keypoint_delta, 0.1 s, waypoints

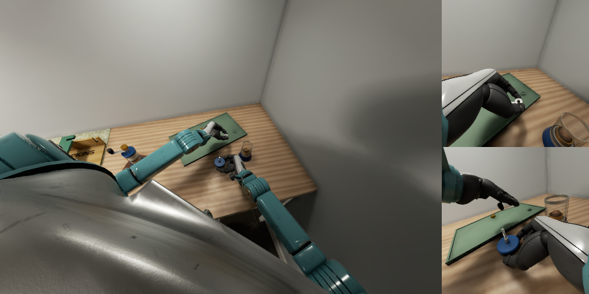R 1 590 335, -77 58 28, 35 0 94, 21, tips 16 22 124, 16 70 126, 6 45 63. L 21 519 446, 74 66 13, 16 1 -99, 3, tips 16 -34 124, 17 -59 125, 7 -45 63. Base. Head 30 54. Camera 605, 0 81 59, 100 0 0

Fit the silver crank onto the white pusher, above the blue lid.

R499500500506501515496501487t501524494i502477493m500500500 L479484440500500495504500486t502482494i502518493m500500500 B500500499 E496500
